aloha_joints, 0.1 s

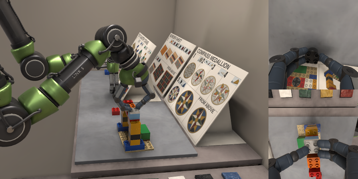R joints -17 4 122 -15 -89 -163, 501 -126 147, 0 -2 -100, -100 9 0, 15, tips 0 -17 129, 12 15 131, -12 15 130. L joints 5 15 92 -39 -95 -110, 558 332 53, 0 0 -100, 12 99 0, 22, tips 0 19 144, 12 -20 146, -12 -20 146. Torso joints 646. Base. Camera 240 -845 495, 32 88 -34, 94 -33 3
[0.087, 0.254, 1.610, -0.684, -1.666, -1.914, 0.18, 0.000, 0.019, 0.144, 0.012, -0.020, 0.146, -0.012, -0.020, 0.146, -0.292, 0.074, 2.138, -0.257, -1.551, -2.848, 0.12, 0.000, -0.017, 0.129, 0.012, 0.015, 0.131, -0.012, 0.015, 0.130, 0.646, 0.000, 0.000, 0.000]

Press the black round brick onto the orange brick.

[-0.003, 0.187, 1.789, -0.655, -1.687, -2.061, 0.05, 0.000, -0.011, 0.129, 0.012, 0.005, 0.135, -0.012, 0.007, 0.135, -0.292, 0.089, 2.154, -0.256, -1.580, -2.857, 0.17, 0.000, -0.021, 0.129, 0.012, 0.019, 0.131, -0.012, 0.019, 0.131, 0.646, 0.000, 0.000, 0.000]
